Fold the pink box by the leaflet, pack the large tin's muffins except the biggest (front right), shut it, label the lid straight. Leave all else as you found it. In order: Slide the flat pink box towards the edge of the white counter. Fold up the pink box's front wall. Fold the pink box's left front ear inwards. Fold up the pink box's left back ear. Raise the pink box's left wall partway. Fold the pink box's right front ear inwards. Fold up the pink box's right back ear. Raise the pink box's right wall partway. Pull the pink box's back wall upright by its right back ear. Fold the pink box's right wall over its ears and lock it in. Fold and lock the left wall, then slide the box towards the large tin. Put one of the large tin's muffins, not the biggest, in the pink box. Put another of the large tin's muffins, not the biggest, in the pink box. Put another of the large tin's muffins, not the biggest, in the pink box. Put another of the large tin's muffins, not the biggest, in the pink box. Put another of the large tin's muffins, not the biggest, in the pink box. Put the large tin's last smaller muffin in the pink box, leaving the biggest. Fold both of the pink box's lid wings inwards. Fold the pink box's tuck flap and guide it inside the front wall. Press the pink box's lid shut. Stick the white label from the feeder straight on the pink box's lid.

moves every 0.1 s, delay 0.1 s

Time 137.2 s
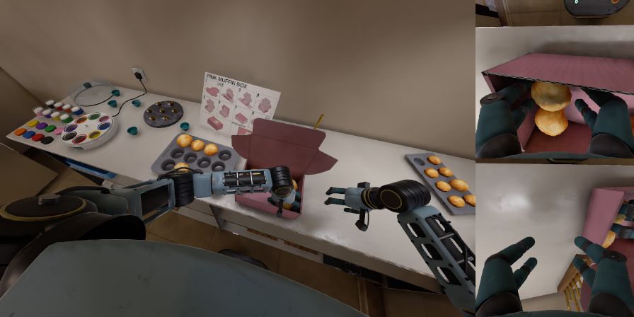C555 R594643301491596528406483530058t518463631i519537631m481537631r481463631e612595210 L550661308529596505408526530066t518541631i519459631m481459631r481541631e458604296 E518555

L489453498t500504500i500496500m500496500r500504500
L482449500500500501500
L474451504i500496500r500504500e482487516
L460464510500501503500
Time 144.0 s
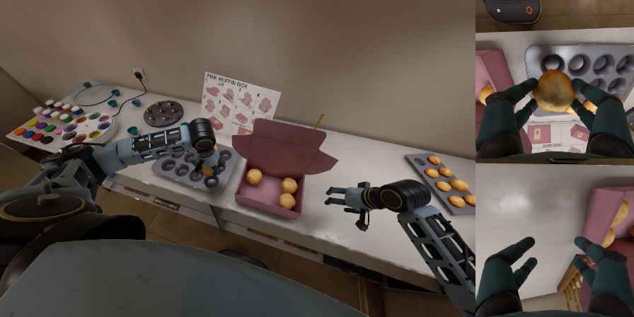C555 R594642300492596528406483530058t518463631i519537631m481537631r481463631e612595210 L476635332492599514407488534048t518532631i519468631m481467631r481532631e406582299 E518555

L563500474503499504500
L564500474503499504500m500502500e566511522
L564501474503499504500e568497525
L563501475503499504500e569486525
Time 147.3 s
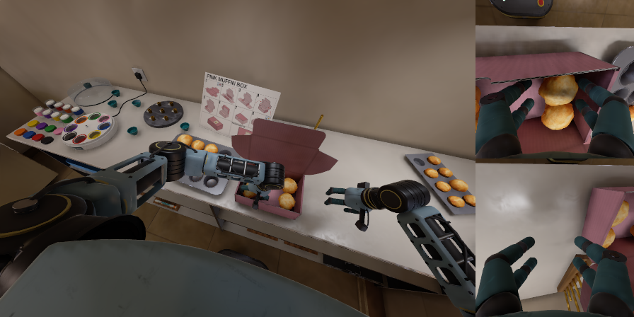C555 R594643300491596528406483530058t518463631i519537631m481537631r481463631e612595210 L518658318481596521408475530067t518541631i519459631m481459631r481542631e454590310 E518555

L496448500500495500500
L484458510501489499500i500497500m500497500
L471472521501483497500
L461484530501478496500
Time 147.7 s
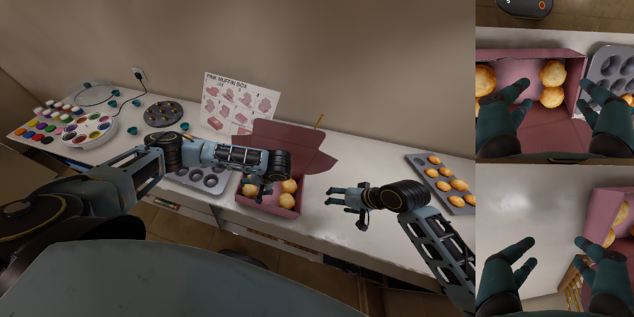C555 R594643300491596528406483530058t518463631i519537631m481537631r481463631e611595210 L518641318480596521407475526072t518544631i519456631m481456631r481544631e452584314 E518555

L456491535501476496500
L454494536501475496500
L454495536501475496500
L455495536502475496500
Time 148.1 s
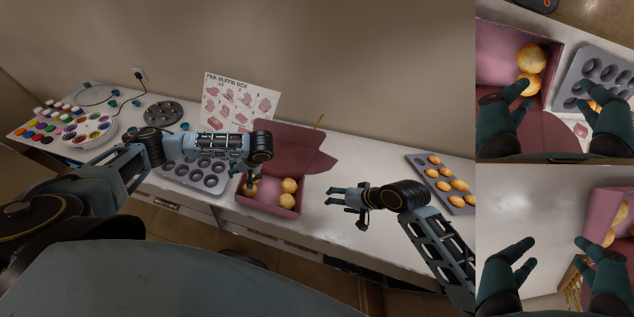C555 R594643300491596528406483530058t518463631i519537631m481537631r481463631e612595210 L503637330480597516402480497073t518544631i519455631m481455631r481544631e436582314 E518555

L456496537502475495500
L456498538502475495500
L456501539502475496500
L457502539502475496500
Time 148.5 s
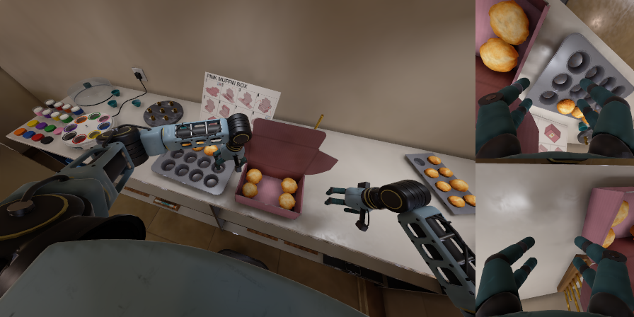C555 R594643300491596528406483530058t518463631i519537631m481537631r481463631e612595210 L489636342482598512406486469073t518544631i519455631m481455631r481544631e425580312 E518555

L459503540502475496500
L460504541502474495500
L460506541502475495500
L460507541502475495500e492494499
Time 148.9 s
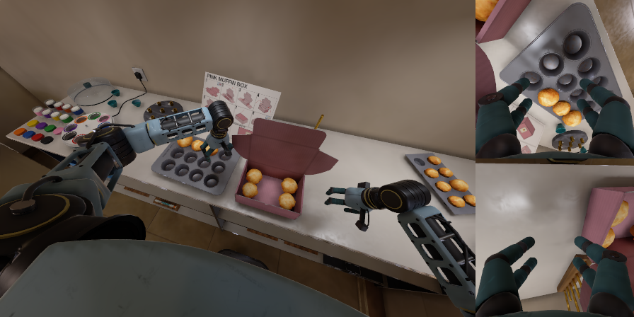C555 R594643300491596528406483530058t518463631i519537631m481537631r481463631e612595210 L478637354483598509416490447073t518544631i519455631m481455631r481544631e421579311 E518555

L460506541502475495500
L460506542502475495500
L460506541502475495500
L460506541502475496500
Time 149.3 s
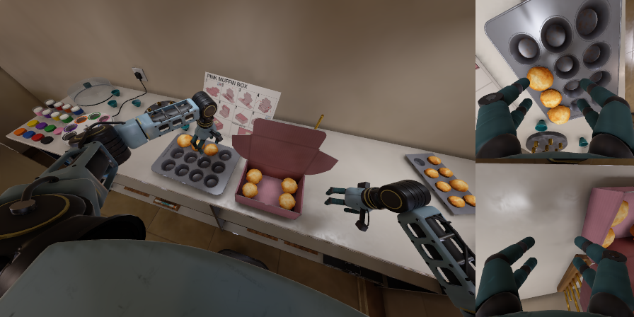C555 R594643300492596528406483530058t518463631i519537631m481537631r481463631e612595209 L463640370488599505437496422073t518544631i519455631m481455631r481544631e419577310 E518555

L460506541502475496500
L467505533502479497500
L480503520502487498500
L491501508
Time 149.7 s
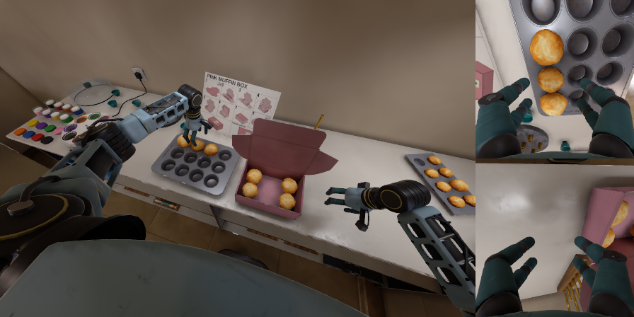C555 R594643300492596528406483530058t518463631i519537631m481537631r481463631e612595209 L452642381491600503458499409073t518544631i519455631m481455631r481544631e421577312 E518555

hold
hold
hold
L499518502499499497500
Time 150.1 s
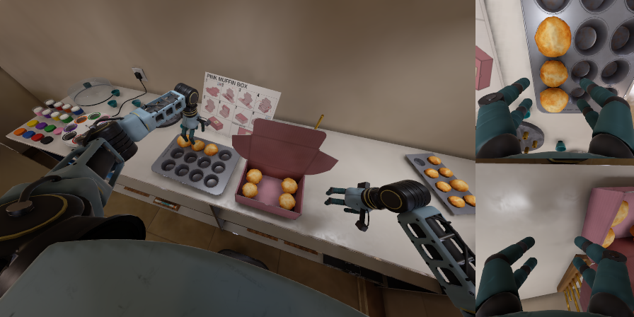C555 R594643300492596528406483530058t518463631i519537631m481537631r481463631e612595209 L450642383491600504462500407073t518544631i519455631m481455631r481544631e422577312 E518555

L498536504498498494500
L497545504498498494500
L498542502498499496500
L499535500
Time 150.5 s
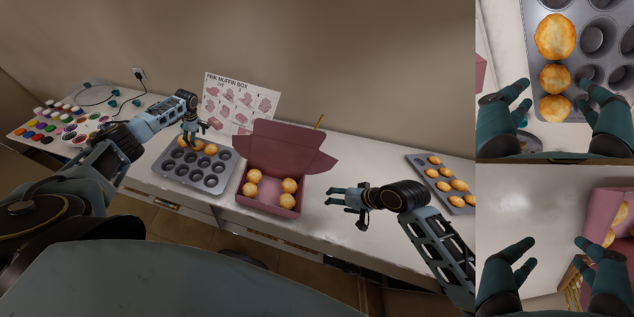C555 R594643300492596528406483530058t518463631i519537631m481537631r481463631e612595209 L449653385496600501464500407073t518544631i519455631m481455631r481544631e429580313 E518555

L499529499500500499500
L499519498
hold
hold
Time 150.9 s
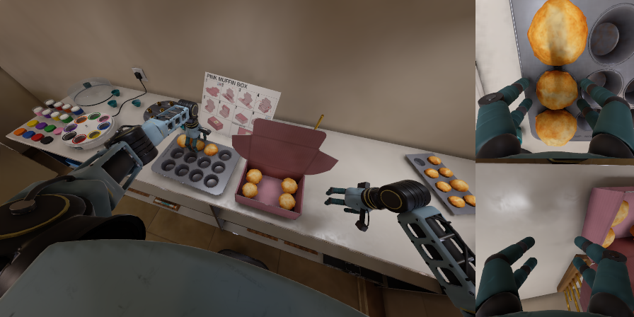C555 R594643300492596528406483530058t518463631i519537631m481537631r481463631e612595209 L449662385498600501464500407073t518544631i519455631m481455631r481544631e434582313 E518555

Lt500493500i500506500m500505500r500493500
Lt500487500i500512500m500512500r500487500
Lt500487500i500512500
Lt500495500i500510500m500511500r500495500
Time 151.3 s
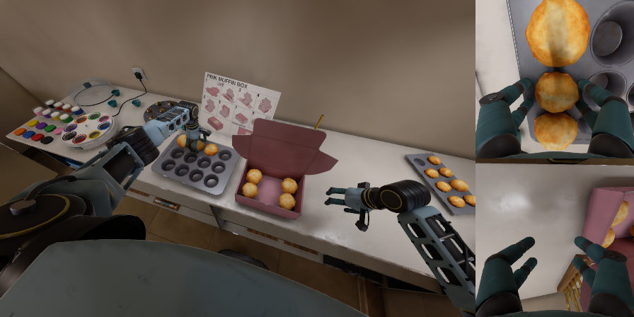C555 R594643300492596528406483530058t518463631i519537631m481537631r481463631e612595209 L449662385498600501464500407062t518538631i519460631m481459631r481539631e434582313 E518555

Lt500496500i500505500m500505500r500495500
Lt500498500i500502500m500502500r500497500
L500498499
L500493499t500498500i500502500m500502500
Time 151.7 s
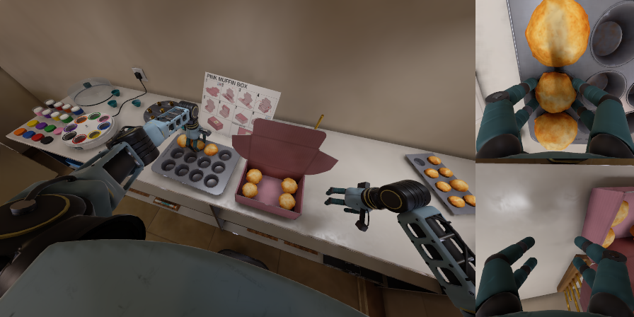C555 R594643300491596528406483530058t518463631i519537631m481537631r481463631e612595209 L449662385498600501464500407049t518532631i519467631m481467632r481533631e434582313 E518555

L500487499
L500478498501500501500
L500469498501500502500r500497500
L500456497501500503500
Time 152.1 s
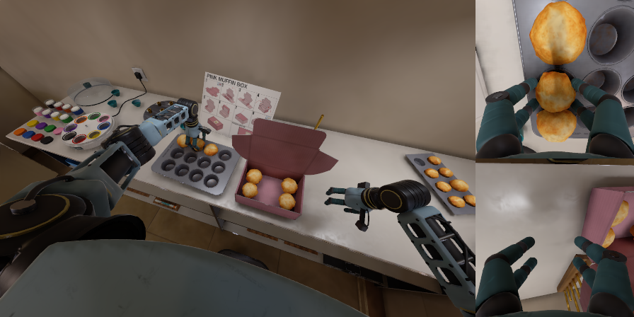C555 R594643300491596528406483530058t518463631i519537631m481537631r481463631e612595209 L449658385497600501464500407048t518531631i519467631m481467632r481533631e432581313 E518555

L501447495501501504500e476482500
L507447488502504504500
L513454480502509504500t500498500
L522469467501515502500
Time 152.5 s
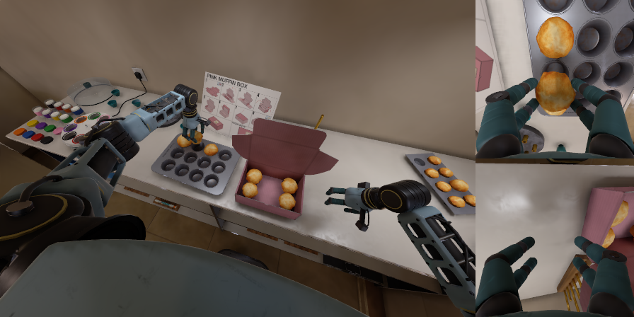C555 R594642300491596528406483530058t518463631i519537631m481537631r481463631e612594209 L450642384493600504462501408048t518531631i519467631m481467632r481532631e423577312 E518555

L530482457500520501500i500502500
L535491450500523501500i500503500m500503500
L537496447500524501500r500498500
L539498445500525500500
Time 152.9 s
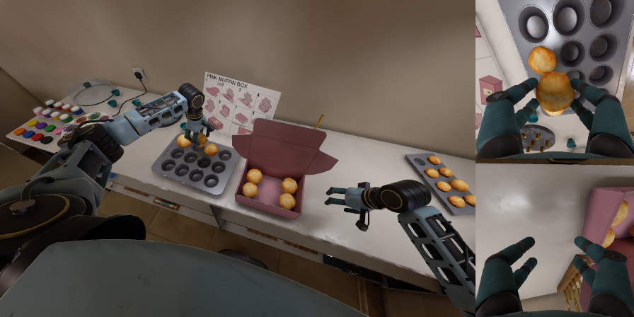C555 R594642300491596528406483530058t518463631i519537631m481537631r481463631e612594209 L461635369492599508440501420046t518530631i519468631m481468632r481532631e414576308 E518555

L539499445500526500500m500503499
L539499445499526500500r500497499
L540499447499526500500e503503500
L543500450499526500500t500498500
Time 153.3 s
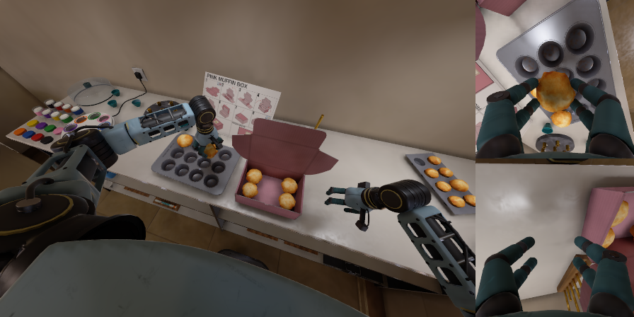C555 R594642300491596528406483530058t518463631i519537631m481537631r481463631e612595210 L474635352494599510420501440046t518530631i519468631m481469631r481531631e412577306 E518555

L547500455500526500500r500498500
L551501462500526500500
L555501468500526500500i500503499r500498500
L559501476500525500500
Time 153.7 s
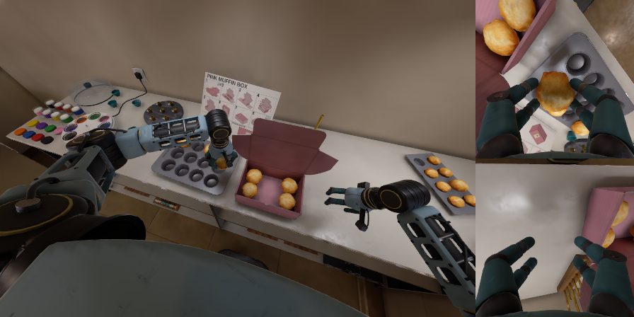C555 R594643300492596528406483530058t518463631i519537631m481537631r481463631e612595210 L488636340496599512407501463045t518529631i519468631m481469631r481531631e416579308 E518555

L562501481501525500500
L564501485501525500500i500502500
L566501487501526500500
L566501488501526500500i500501500
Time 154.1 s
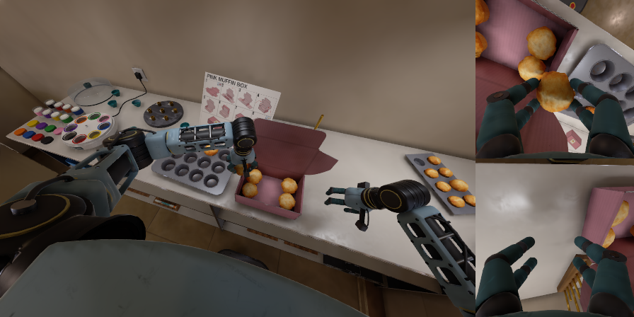C555 R594643300492596528406483530058t518463631i519537631m481537631r481463631e612595210 L511636334499599513400500494044t518529631i519469631m481469631r481531631e436583313 E518555

L567502488501526499500
L567501488501525499500m500501500e559495502
L563501489501524499500e557493499
L545500492501517499500
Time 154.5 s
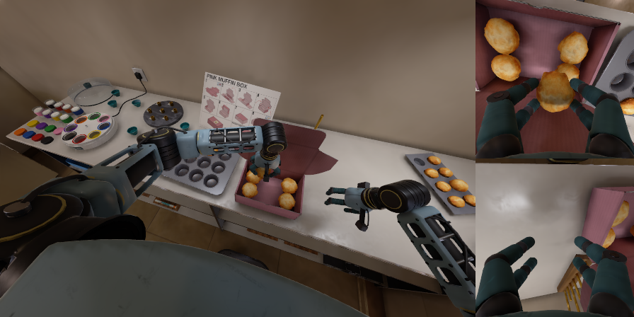C555 R594643300492596528406483530058t518463631i519537631m481537631r481463631e612595210 L530637331502599513402500519044t518529631i519469631m481469631r481531631e450583314 E518555

L524500495
L507500498500504499500
L500499499r500499500
hold
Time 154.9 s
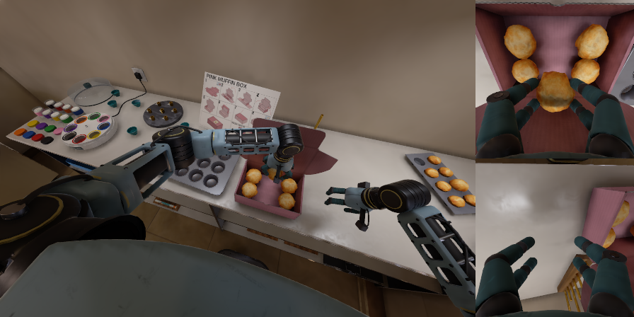C555 R594643300491596528406483530058t518463631i519537631m481537631r481463631e611595210 L539637329504599513405500531044t518529631i519469631m481469631r481531631e460582314 E518555

Li500501500
hold
L499509500
L499525502r500498500
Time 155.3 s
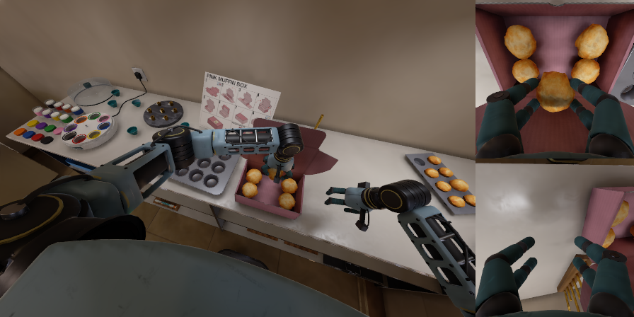C555 R594643300491596528406483530058t518463631i519537631m481537631r481463631e612595210 L539638329505599513405500531045t518529631i519469631m481469631r481531631e460582314 E518555

L499540503
L499548503
L499546503
L499539502
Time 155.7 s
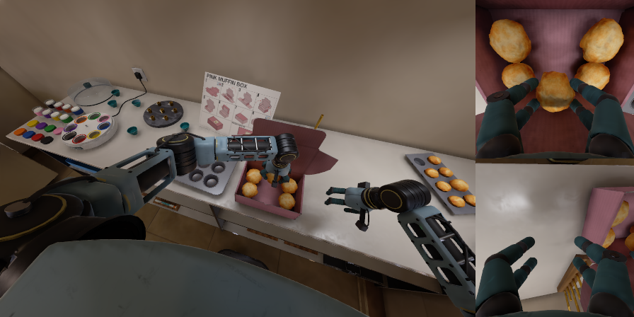C555 R594642300491596528406483530058t518463631i519537631m481537631r481463631e612595210 L540650330504599513405500531045t518529631i519469631m481469631r481531631e462585311 E518555

L499531502
L499526501
L499520500t500501500i500501500m500501500r500499500
L499512500t500505500i500496500m500496500r500504500
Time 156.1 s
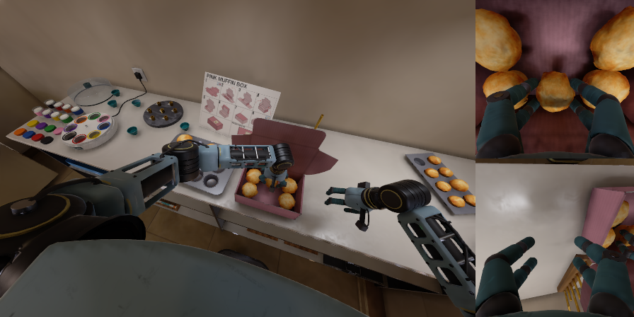C555 R594642300491596528406483530058t518463631i519537631m481537631r481463631e612595210 L540660331504599513405500531045t518529631i519469631m481469631r481531631e464589308 E518555

Lt500510500i500492500m500492500r500508500
Lt500510500i500491500m500491500r500509500
Lr500507500
hold
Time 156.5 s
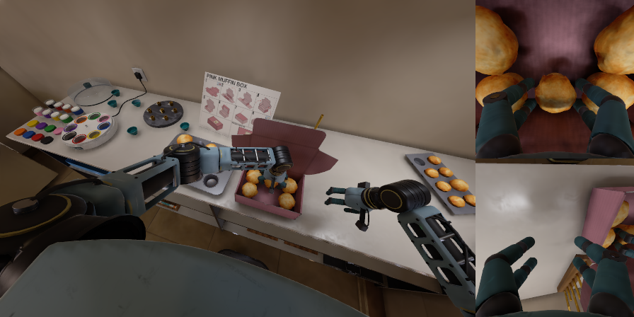C555 R594642300491596528406483530058t518463631i519537631m481537631r481463631e612595210 L540663331504599513405500531062t518539631i519461631m481461631r481538631e464590308 E518555

hold
hold
L498493499
L498482498
L498467497
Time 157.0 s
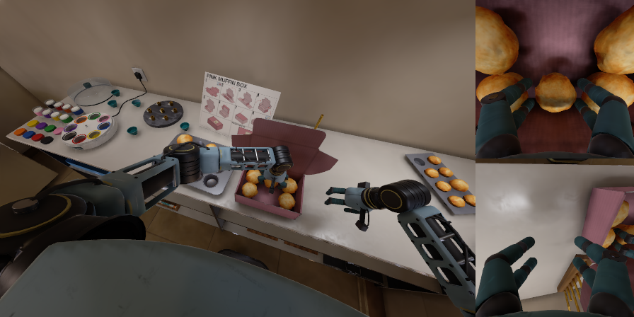C555 R594642300491596528406483530058t518463631i519537631m481537631r481463631e612595210 L540662331505599513405500531065t518541631i519459631m481459631r481541631e464590308 E518555

L497453496e492483513
L492447496t500505500i500494500m500495500r500506500
L482448497
L467459500
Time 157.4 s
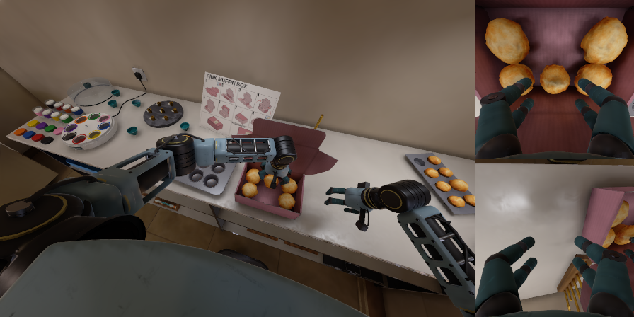C555 R594643300491596528406483530058t518463631i519537631m481537631r481463631e612595210 L539647330505599513405501531070t518543631i519457631m481457631r481543631e461586311 E518555

L450473505t500502500i500498500
L437484508500501501500
L429490509m500499500
L426493509
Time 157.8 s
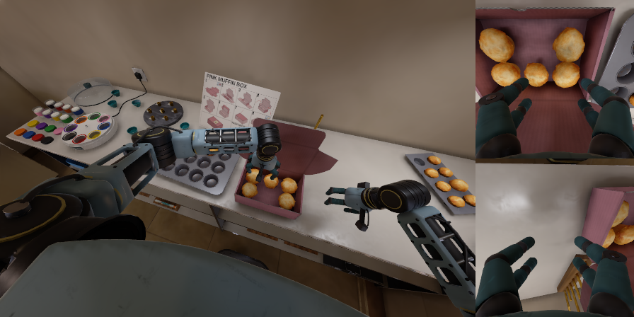C555 R594643300491596528406483530058t518463631i519537631m481537631r481463631e612595210 L523638332505599514405500532076t518546631i519454631m481454631r481546631e447583315 E518555

L426494510499501501500
L428495512
L432496516499502501500
L437498523e451481485
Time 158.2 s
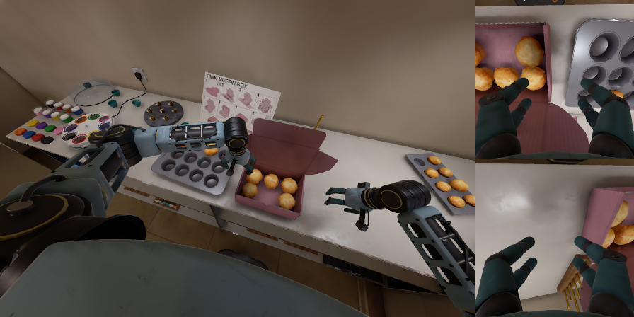C555 R594643300491596528406483530058t518463631i519537631m481537631r481463631e612595210 L500636336505599513406500533076t518546631i519454631m481454631r481546631e425580312 E518555

L444500531
L451503541500501500500
L459506550
L464508557500501500500
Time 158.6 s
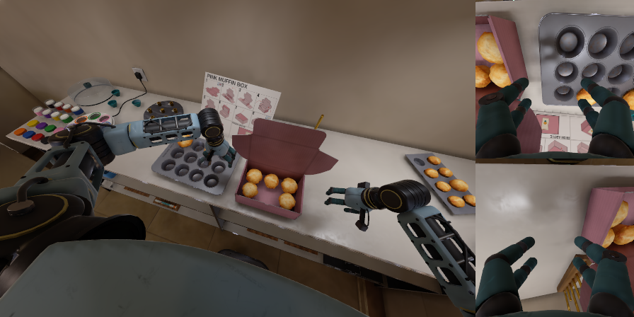C555 R594643301491596528406483530058t518463631i519537631m481537631r481463631e612595210 L483637347505599513406501534076t518546631i519454631m481454631r481546631e412574308 E518555

L469510561
L471510563
L472510565501501500500
L476508554
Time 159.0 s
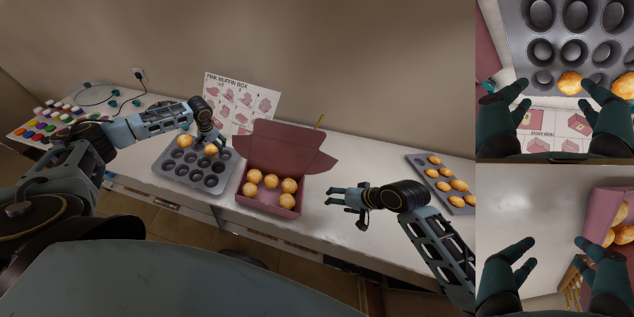C555 R594643300492596528406483530058t518463631i519537631m481537631r481463631e612595210 L472640367505599511406501535076t518546631i519454631m481454631r481546631e412573309 E518555

L485505533
hold
L498500503501500501500
hold
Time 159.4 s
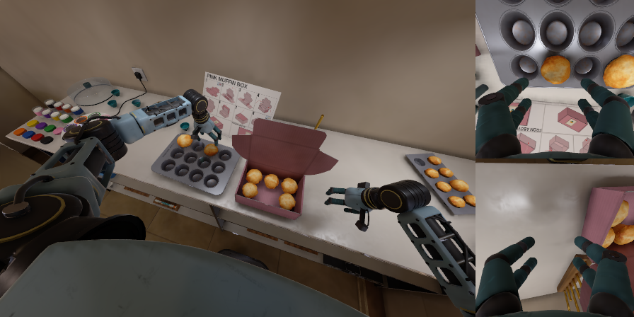C555 R594643300492596528406483530058t518463631i519537631m481537631r481463631e612595209 L467642378506599512407501536076t518546631i519454631m481454631r481546631e418574311 E518555

hold
hold
L500518499496500502500i500501500m500501500r500499500
L500536497492500503500t500499500i500502500m500502500r500498500
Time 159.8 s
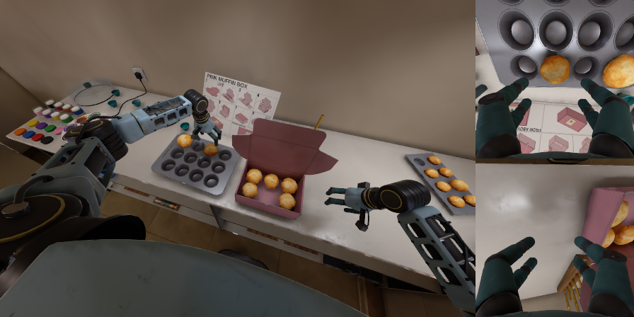C555 R594643300491596528406483530058t518463631i519537631m481537631r481463631e612595209 L467642378505599512407500536076t518546631i519454631m481454631r481546631e418574311 E518555

L500545496492500503500t500500499i500501500m500501500r500499500
L500542497494500503500t500499500m500499500
L500535497t500501500i500499500m500499500
L499529498499500501500t500500501
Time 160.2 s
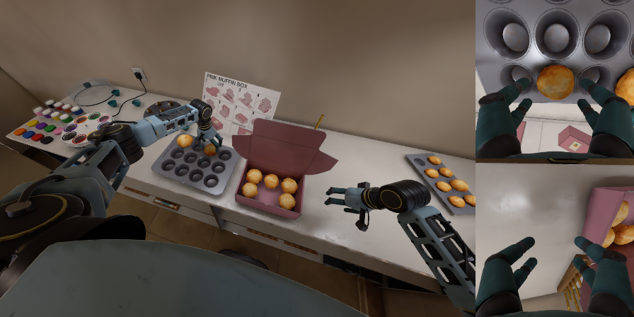C555 R594643300492596528406483530058t518463631i519537631m481537631r481463631e612595209 L467656377502600503407500536075t518546631i519455631m481455631r481545631e426579313 E518555

L499519498t501500500
Lt500499500
hold
Lt500495500i500505500m500505500r500495500
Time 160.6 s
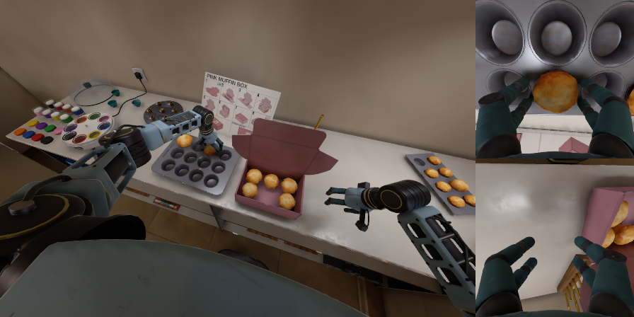C555 R594643300492596528406483530058t518463631i519537631m481537631r481463631e612595209 L467662377501600503407500536075t519545631i519454631m481454631r481545631e430582313 E518555

Lt500488500i500511500m500511500r500489500
Li500511500m500511500r500489500
Lt500498500i500506500m500506500r500494500
Lt500499500
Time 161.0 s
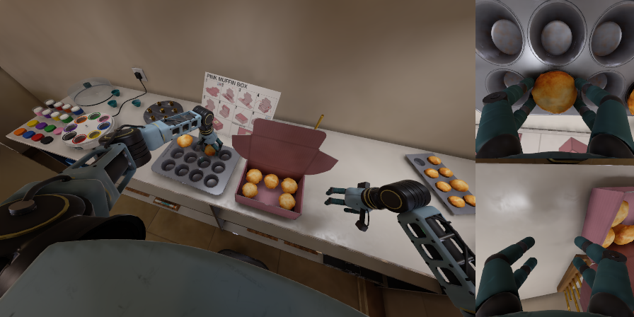C555 R594643300491596528406483530058t518463631i519537631m481537631r481463631e612595209 L467662377501600503407500536056t519535631i519463631m481463631r481537631e430582313 E518555

L500494499t500498500i500502500m500502500r500497500
L500487498
L499478498e490489502
L499469498502500499500m500503499
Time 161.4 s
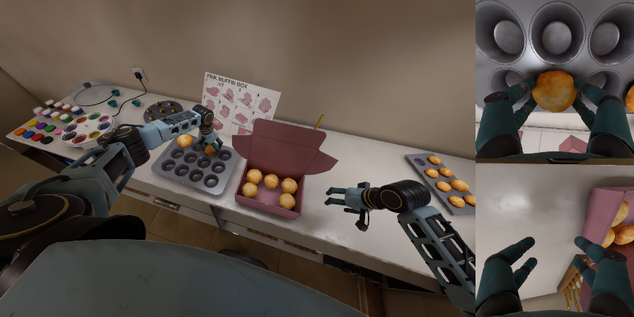C555 R594643300491596528406483530058t518463631i519537631m481537631r481463631e612595209 L467660377501600503407500536054t519535631i519464632m481463631r481536632e429581313 E518555

L499457498504500498500
L500448495506500497500t500498499i500502499
L503448487506500497500m500502500r500497499
L508454477506500498500m500502500
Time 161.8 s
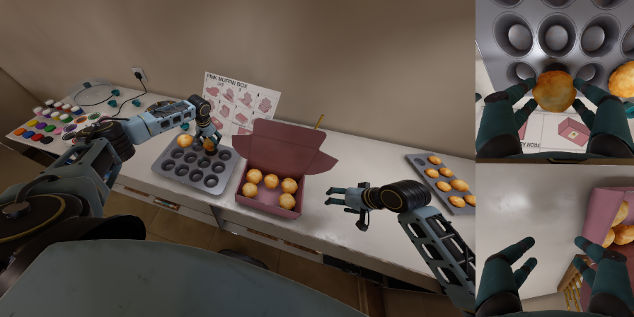C555 R594642300491596528406483530058t518463631i519537631m481537631r481463631e612594209 L468644376503600509407500536052t519533631i519465631m481465631r481535631e419574312 E518555

L515467462t500499500i500502500
L521480449501499499500
L525490440
L528495436t500499500m500503500r500498500
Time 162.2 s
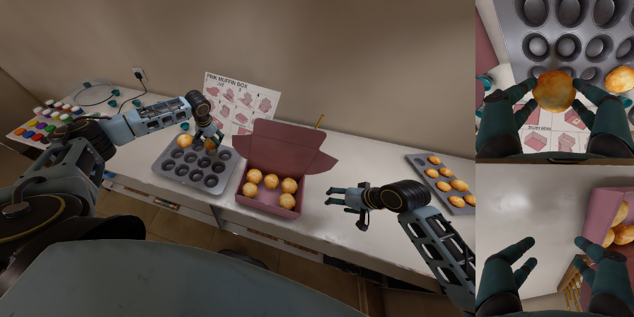C555 R594642300491596528406483530058t518463631i519537631m481537631r481463631e612595209 L473636365504599513406500535051t519533631i519466631m481465631r481534631e412572309 E518555

L531498436499499500500e497502497
L535499438
L540500443498499500500i500502500
L545501448498499500500
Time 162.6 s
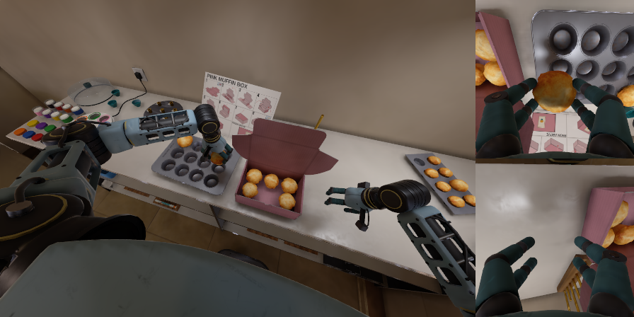C555 R594643300492596528406483530058t518463631i519537631m481537631r481463631e612595210 L483635345504599513406500534051t519533631i519466631m481466631r481534631e410573307 E518555

L551502454
L555502459499499500500t500498500r500498500
L559502462499499500500
L561501464
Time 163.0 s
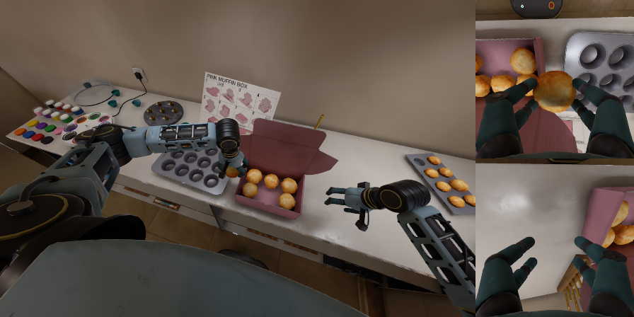C555 R594643300492596528406483530058t518463631i519537631m481537631r481463631e612595210 L502636329504599511406500533050t519532631i519467631m481466631r481534631e424579312 E518555

L563501465499499500500m500502500r500497500
L563502465i500502500
L563502466500499499500
L559502467500499499500e560506497
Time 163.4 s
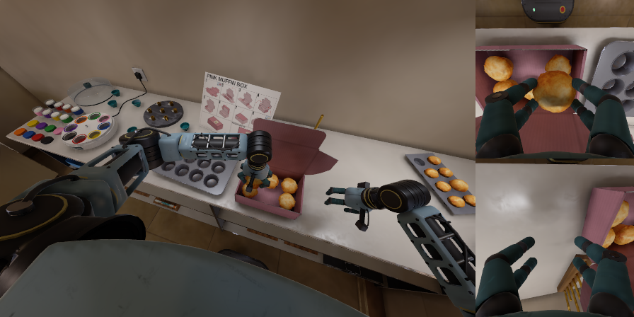C555 R594643300492596528406483530058t518463631i519537631m481537631r481463631e612595210 L520637319503599510405499532049t519532631i519467631m481467631r481533631e439583314 E518555

L542501476500499499500m500502500
hold
L507499495
hold
